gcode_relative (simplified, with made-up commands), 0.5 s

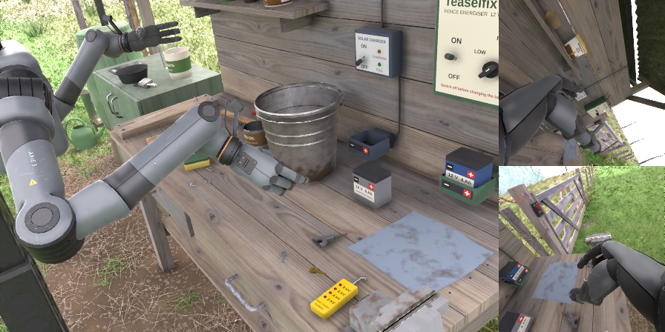R 504 -477 1122, 77 0 -63, -12 -98 -14, 27, tips 17 16 124, 26 76 125, 6 44 75, -13 41 67. L 525 212 1362, 6 -99 15, -100 -5 6, 96, tips 17 13 122, 29 -106 124, 6 -107 125, -18 -107 121. Camera 38 -1181 1614, 40 78 -47, 84 -52 -15

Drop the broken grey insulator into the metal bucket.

T1 G91 G1 X45.8 Y20.6 Z-95.8 A-0.4 B17.7 C-11.3 S27.2
T2 G91 G1 X0.1 Y0.0 Z0.0
